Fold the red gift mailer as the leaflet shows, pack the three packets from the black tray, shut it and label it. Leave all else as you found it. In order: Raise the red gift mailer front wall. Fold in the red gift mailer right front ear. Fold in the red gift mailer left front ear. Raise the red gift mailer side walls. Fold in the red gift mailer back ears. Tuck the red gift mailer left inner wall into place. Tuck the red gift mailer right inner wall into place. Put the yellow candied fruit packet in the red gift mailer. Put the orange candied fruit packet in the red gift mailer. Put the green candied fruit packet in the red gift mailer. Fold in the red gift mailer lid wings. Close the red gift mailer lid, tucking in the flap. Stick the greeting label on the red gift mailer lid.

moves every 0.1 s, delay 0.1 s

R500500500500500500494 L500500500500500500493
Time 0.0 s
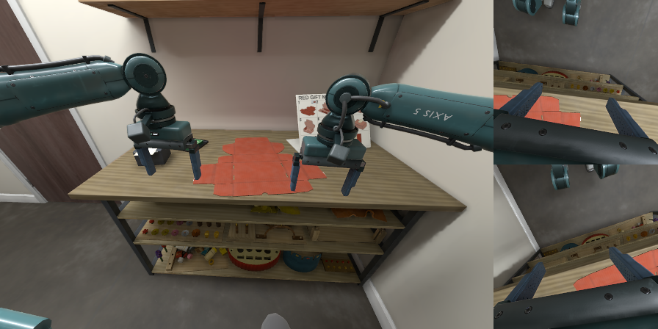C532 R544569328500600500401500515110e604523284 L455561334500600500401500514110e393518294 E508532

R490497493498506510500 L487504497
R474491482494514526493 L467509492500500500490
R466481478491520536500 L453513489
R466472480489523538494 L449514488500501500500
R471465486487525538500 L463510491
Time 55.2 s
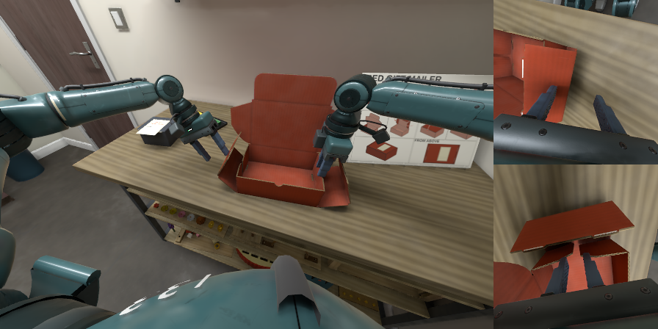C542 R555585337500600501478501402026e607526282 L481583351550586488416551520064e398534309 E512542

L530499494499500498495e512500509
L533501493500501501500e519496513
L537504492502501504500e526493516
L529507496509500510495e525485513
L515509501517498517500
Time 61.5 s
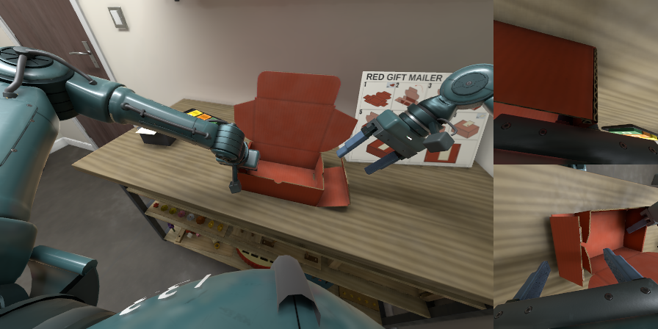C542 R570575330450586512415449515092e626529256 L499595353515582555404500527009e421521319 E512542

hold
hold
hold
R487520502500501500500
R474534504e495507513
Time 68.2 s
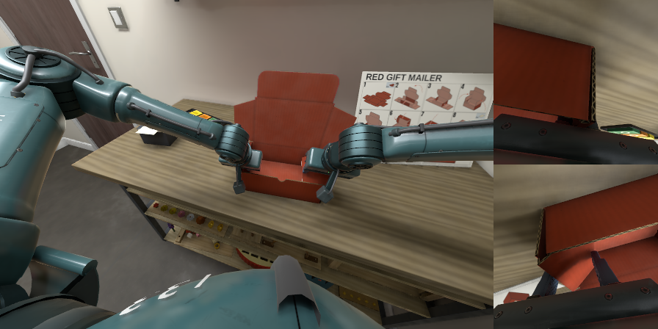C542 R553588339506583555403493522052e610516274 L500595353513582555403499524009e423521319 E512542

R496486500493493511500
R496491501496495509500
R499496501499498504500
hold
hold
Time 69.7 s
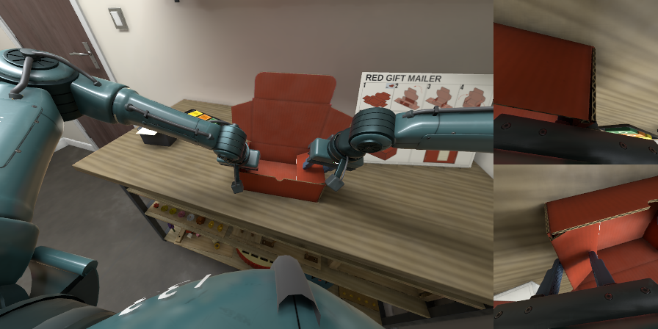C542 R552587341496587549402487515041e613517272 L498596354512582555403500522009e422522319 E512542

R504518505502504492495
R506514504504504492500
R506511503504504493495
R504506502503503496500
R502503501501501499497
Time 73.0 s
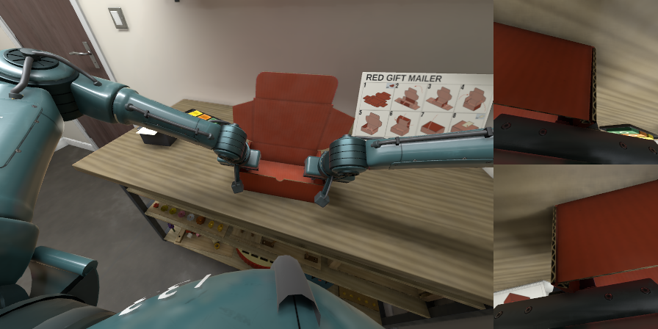C542 R557597341515583554403503524011e609521278 L499596354513582555403500524009e423521319 E512542

hold
R504508501
R504512501
R505517501501503495497e490505510
hold
R505517501
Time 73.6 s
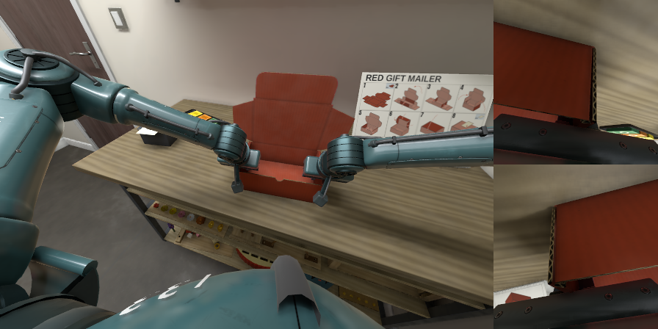C542 R557597342516583553403503524009e608520279 L499596354513582555403500524009e423522320 E512542

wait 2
R503519501
R501520501
hold
R501521501501504494506
hold
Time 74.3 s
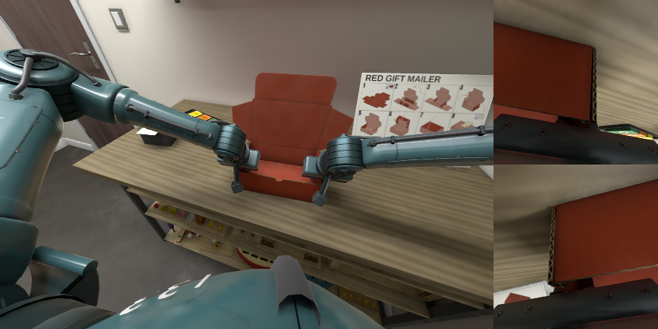C542 R556597342516583553403503524010e607520279 L498596354513582555403500524009e422522320 E512542

R501519501502503495500
hold
R501519501503502497503
R499519501504501499500
R498519502504500500500
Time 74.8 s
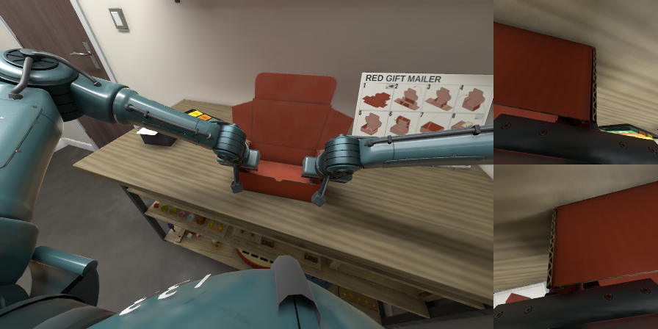C542 R556598342517584552403504525018e607520280 L498596354513582555403499523009e422522320 E512542

hold
hold
R501519501504501497500
hold
hold
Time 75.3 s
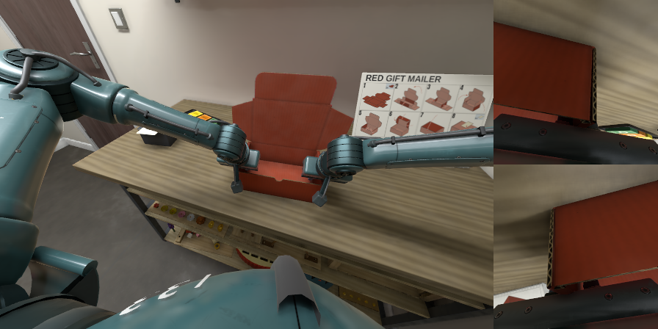C542 R556598342514584553403501524018e608521279 L498596354513582555403499523009e422522320 E512542

R500507501504500499497 L502500502
R499493501502499500510 L502499503500500499507
R498477496492499502510e505494493 L501498504
R498462492482500504512e503489493 L499494503498499500515
R499458488476500506500e498485496 L498479497488499503500e496496498
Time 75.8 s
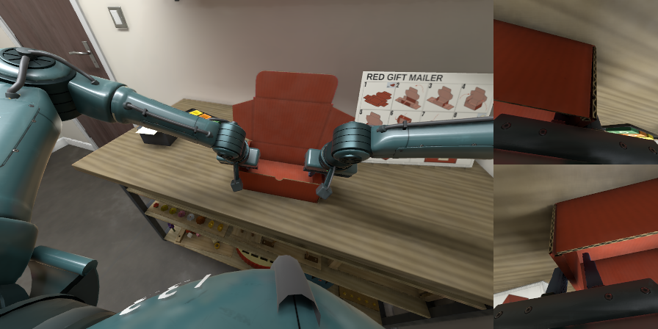C542 R555591340511589544403500523025e609519277 L498595354513582555403500523021e422521319 E512542

R499460487474499506505 L497463490477499506503e495498498
R508464478480499505500 L492455485471500507500e498496498
R520469467489500503505 L486453481472501506510e498489496
R531478459494500502500 L472462473480497504500e483487489
R535488456493500501505 L456477465488491502516e463492481
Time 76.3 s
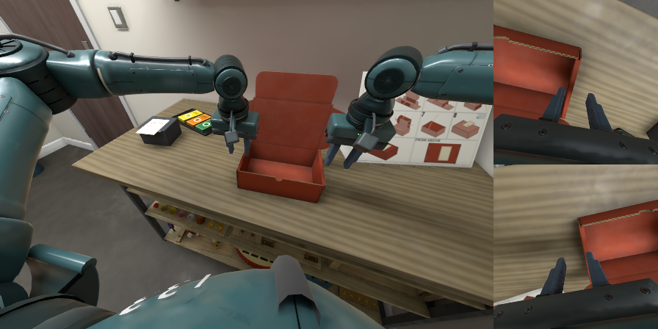C542 R561572327502599512403499523035e612513271 L493574347504599517403501522038e420518317 E512542

R536494456492500501500 L447490461493486501500
R536495457492500501500 L444496459494484501521
R525498470495500501500 L444500458493483501500
R510500487 L446501459493483501500
L463501472495488501500
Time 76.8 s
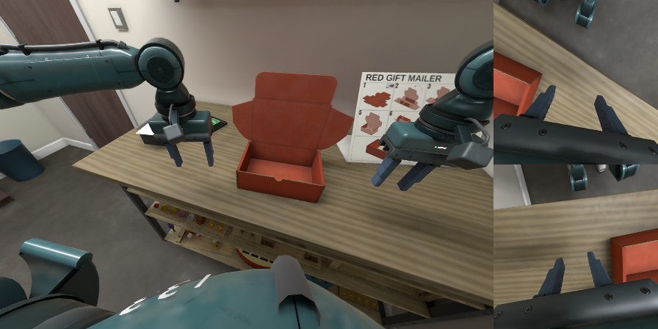C542 R576568307499600501403499522040e626517250 L462570324501600502400501493068e391521299 E512542

L484501488
hold
hold
L500501500500499500500
L500501500
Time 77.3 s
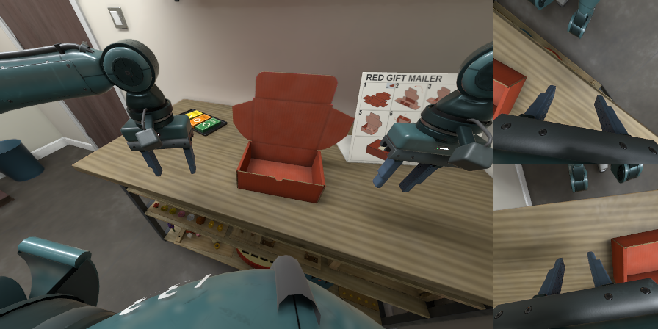C542 R576568307500600500403500522040e626517251 L459570321500600500401500489068e388522296 E512542

B500501499
B501504495
B503509488
B504515481
B506520474
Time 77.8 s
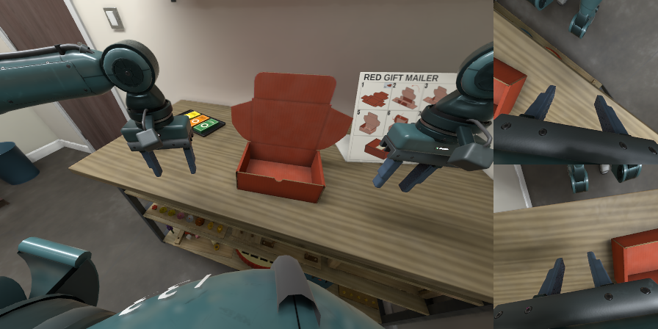C542 R576569307500600500403500522040e626517251 L459570321500600500401500488068e388522296 E512542

R500500500 B507525468
B508528463
B509531459
B511534456
B511536454
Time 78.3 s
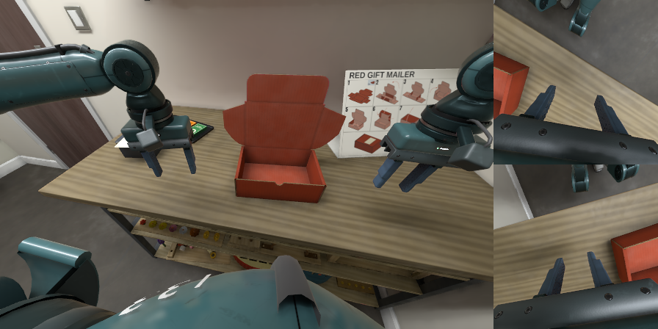C542 R577569307500600501403500522040e626517251 L459570321500600500401500488068e388522296 E512542

B511536453
B511536453
B511535455
B510533457
B509530460
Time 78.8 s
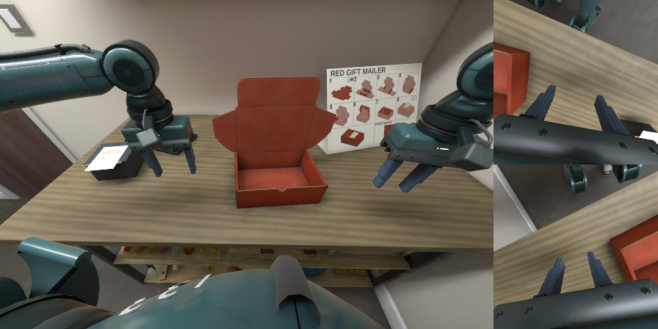C542 R577569307500600501403500522040e627517252 L459570321500600500401500488068e388522293 E512542

B508526465
B507523470
B505518476
B504513483
B502508490
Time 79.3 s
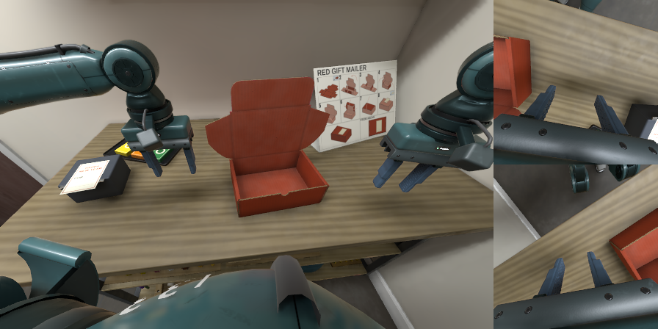C542 R577568307500600500403500522040e627517251 L459570321500600500401500488068e388522295 E512542

hold
L500500500
hold
hold
hold
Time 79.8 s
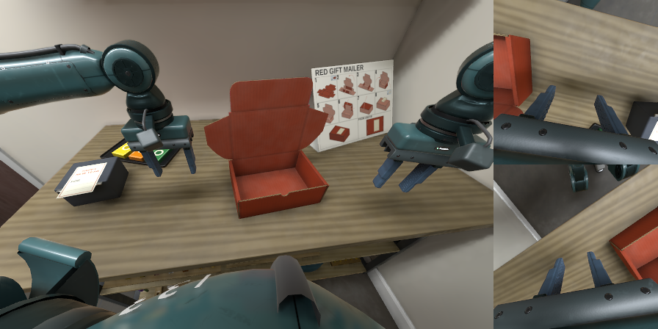C542 R577569307500600500403500522040e626517251 L459570321500600500401500488068e388522296 E512542

L477505510501511501500
L454510521502521501500
L445510531501519501500
L447506539501513501500
L449504545501509501500
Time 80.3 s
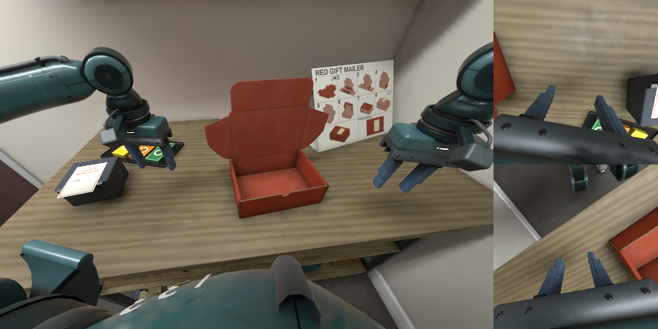C542 R577569307500600500403500522040e626517251 L438574333500600502401499513068e379530287 E512542

L449503547501506501500e498502497
L450503547501505501500e502498503
L451502547501505501500
L451502548501505501500
L451503548501505501500
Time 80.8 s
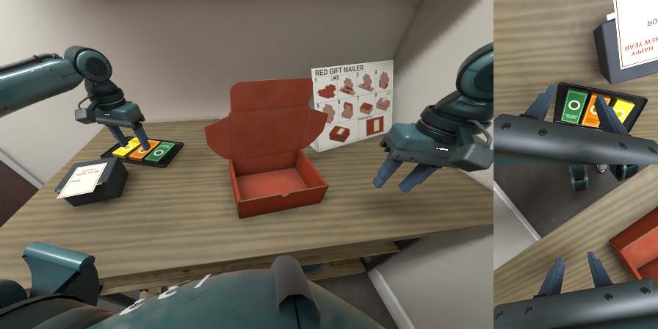C542 R577569307500600501403500522040e626517251 L413576355499600502403499523068e379531287 E512542

L453505547501504501500
L455509546501503500500
L464515540501503500500e525499528
L473520533
L477520531
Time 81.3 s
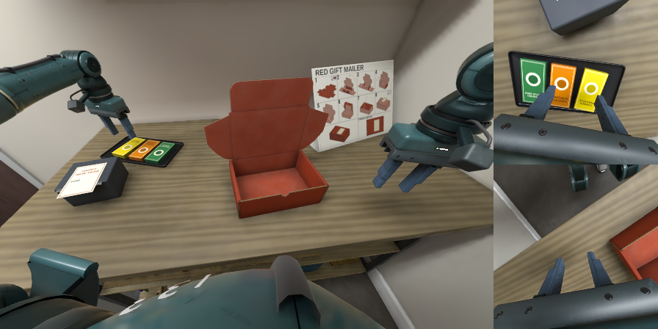C542 R577569307500600500403500522040e626517250 L390581378500600502404499529068e390530300 E512542

L485515522
L495507510
hold
L501499501501500501500
hold
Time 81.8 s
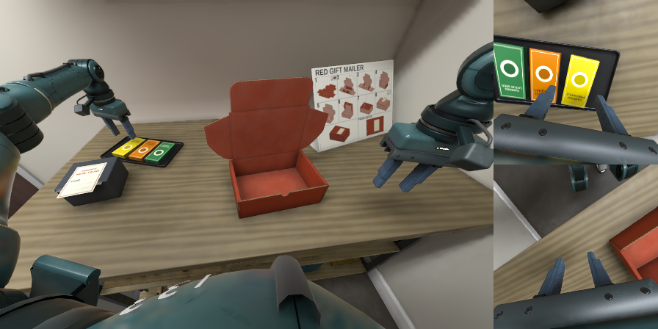C542 R577568307500600501403500522040e626517251 L385586385499600503404498530068e400533310 E512542

hold
L495515499500500500497
L491528499500501500496
L493530499
L498522500500500500497
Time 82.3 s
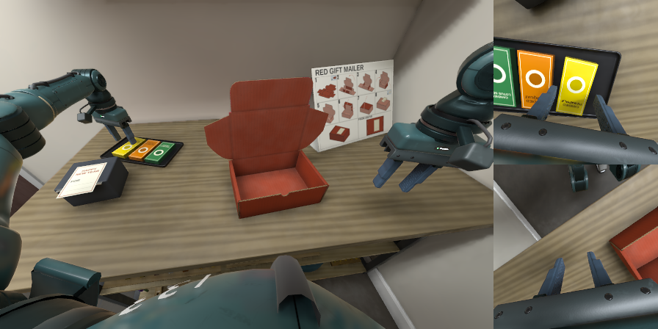C542 R577568307500600500403500522040e626517251 L382593384498600503405498530064e399536309 E512542

L500513500
L500507501501500500497
L500507501500500500500
L499507501500500501497
L499507501500500501500
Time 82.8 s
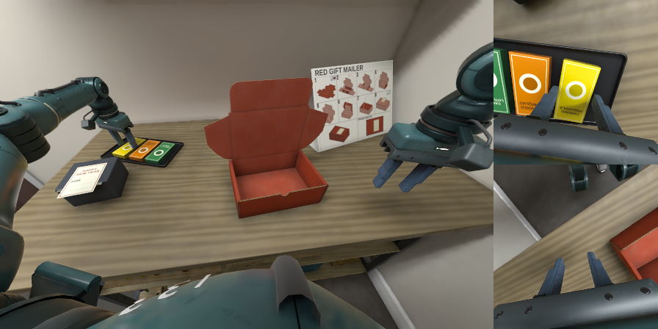C542 R576569308500600501403500522040e626517251 L383597385500600503405499530055e399538310 E512542

L498507501500500501497
hold
L498507501500500501497
hold
L498507501500500502497
